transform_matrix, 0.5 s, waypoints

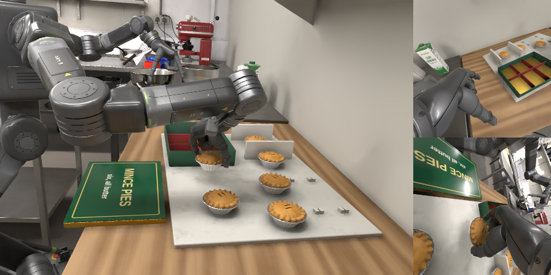R 302 -536 72, 33 10 -94, -28 96 0, 47, tips 14 4 124, 15 88 126, 6 44 68, -10 41 61, -21 40 55. L 472 -54 201, -24 -35 -91, -83 56 1, 72, tips 16 12 123, 16 -106 124, 6 -44 75, -10 -40 66, -22 -39 60. Base. Camera -175 -1083 375, 61 72 -33, 78 -62 7
right matrix: -0.902 -0.279 0.330 0.302 -0.262 0.960 0.095 -0.536 -0.344 -0.001 -0.939 0.072; gripper: 0.047; thumb: 0.014 0.004 0.124; index: 0.015 0.088 0.126; middle: 0.006 0.044 0.068; ring: -0.010 0.041 0.061; little: -0.021 0.040 0.055
left matrix: -0.505 -0.830 -0.239 0.472 -0.754 0.558 -0.347 -0.054 0.421 0.005 -0.907 0.201; gripper: 0.072; thumb: 0.016 0.012 0.123; index: 0.016 -0.106 0.124; middle: 0.006 -0.044 0.075; ring: -0.010 -0.040 0.066; little: -0.022 -0.039 0.060
base: 0.000 0.000 0.000

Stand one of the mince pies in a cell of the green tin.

right matrix: -0.902 -0.280 0.330 0.354 -0.263 0.960 0.097 -0.471 -0.344 0.001 -0.939 0.098; gripper: 0.031; thumb: 0.015 0.009 0.124; index: 0.015 0.083 0.125; middle: 0.006 0.044 0.069; little: -0.021 0.040 0.056
left gripper: 0.071; thumb: 0.015 0.012 0.123; ring: -0.010 -0.040 0.067; little: -0.021 -0.039 0.060
